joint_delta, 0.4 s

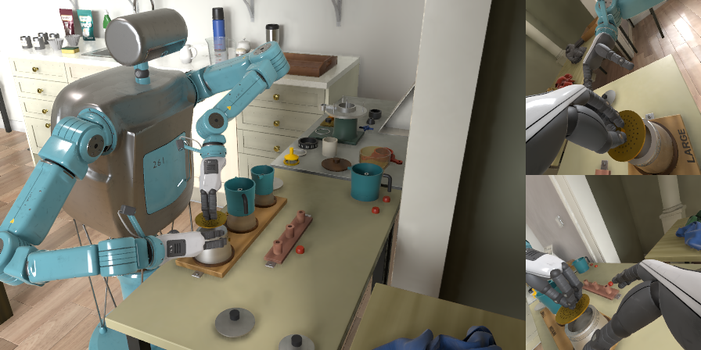R joints 3 54 13 114 117 -67 11, 401 -244 147, -32 84 -44, 93 36 1, 96, tips 15 -12 123, 24 105 125, 7 107 125. L joints 124 2 -108 114 67 -46 68, 373 -131 141, 0 0 -100, -50 86 0, 4, tips 16 -37 124, 23 -57 125, 7 -54 125. Torso joints 218. Base. Camera 937 -996 740, -39 81 -44, 90 43 -2

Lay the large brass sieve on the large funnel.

R444453553470532512493500t500500501i500502500m500500500 L479492490500465498520497t500493498i499504499m500503500 B500500500
